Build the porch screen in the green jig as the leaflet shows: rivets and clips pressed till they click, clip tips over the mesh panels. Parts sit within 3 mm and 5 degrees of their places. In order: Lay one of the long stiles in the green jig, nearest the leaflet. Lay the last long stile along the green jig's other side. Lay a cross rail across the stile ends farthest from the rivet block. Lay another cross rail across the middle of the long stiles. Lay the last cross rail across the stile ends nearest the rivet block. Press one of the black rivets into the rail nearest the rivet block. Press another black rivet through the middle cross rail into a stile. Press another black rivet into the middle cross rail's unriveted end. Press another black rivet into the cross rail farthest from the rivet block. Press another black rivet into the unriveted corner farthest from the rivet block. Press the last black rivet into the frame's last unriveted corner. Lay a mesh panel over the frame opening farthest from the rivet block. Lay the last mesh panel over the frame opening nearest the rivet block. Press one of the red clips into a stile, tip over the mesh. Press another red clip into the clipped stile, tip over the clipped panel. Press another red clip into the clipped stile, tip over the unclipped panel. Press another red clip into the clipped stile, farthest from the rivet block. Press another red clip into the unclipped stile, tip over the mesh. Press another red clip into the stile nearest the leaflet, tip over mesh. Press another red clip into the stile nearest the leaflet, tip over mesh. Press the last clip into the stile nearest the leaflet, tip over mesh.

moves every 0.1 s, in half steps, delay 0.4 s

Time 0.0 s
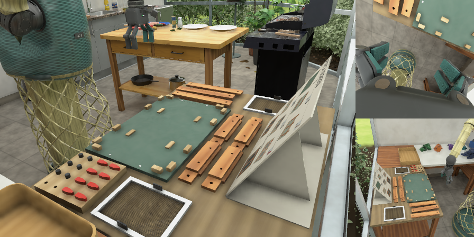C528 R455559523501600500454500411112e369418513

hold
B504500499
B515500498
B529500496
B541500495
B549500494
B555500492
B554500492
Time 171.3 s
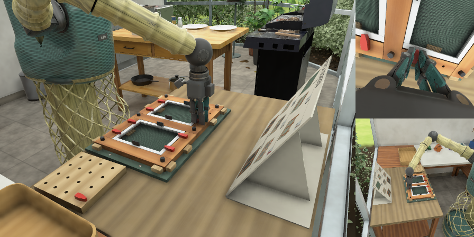C528 R511607448501600500552500585013e410489427

R500502500
hold
R499498502
R499494502
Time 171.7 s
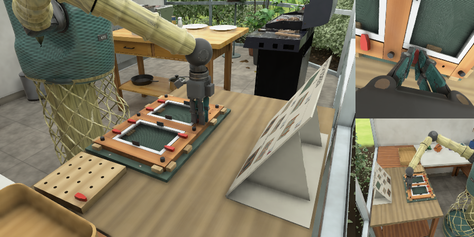C528 R511607448501600500552500585013e410489427

R498478499500502500500e488490497
R494460493500508500500e479484494
R477460476498526499500e465476491
R459472458498546499500e454474486
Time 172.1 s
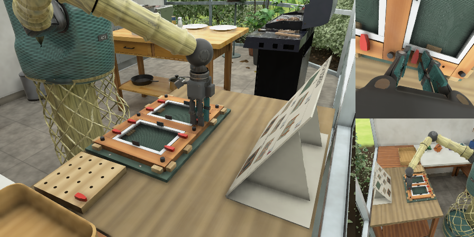C528 R511608448500600500552500585028e410489427

R439488437500568500500e437476479
R424496421500582500500e428478476
R418500414500588500500e425482477
R420498415499590502500e427480482
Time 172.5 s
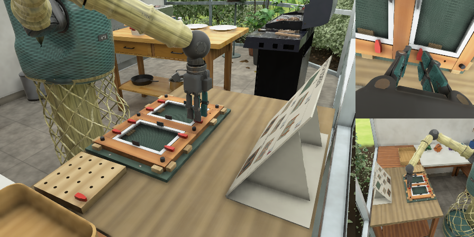C528 R507601444500600499564500577028e406486426

R419498416499590502500e430482485
R421498417499590502500e430484487
R418498414499592502500e432486488
R419498416499590502500e436484492
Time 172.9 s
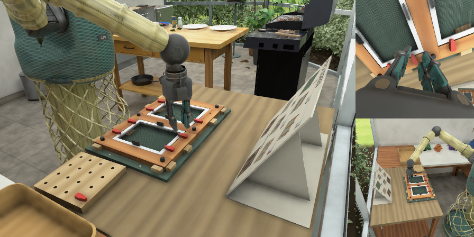C528 R491600426501600500597499524028e390481421

R418498414499592502500e438486495
R420498415497590501500e441488496
R419498416497590501500e445488498
R419498416499592502500e451490500
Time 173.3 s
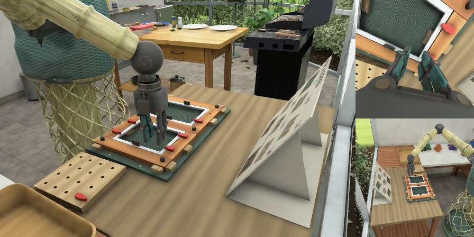C528 R472600408501600500590500456028e374478418

R419498416499590502500e454492501
R420498415499590502500e461492502
R421504417499588502500e468496500
R429510425497580501500e478498500
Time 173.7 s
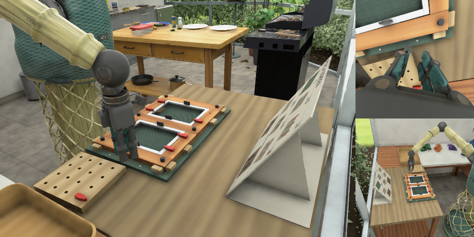C528 R454600389501600500541500409028e360475417

R447514443497560501500e489500500
R468514466499538502500e498502499
R484508485499518502500e503502499
Re502500501
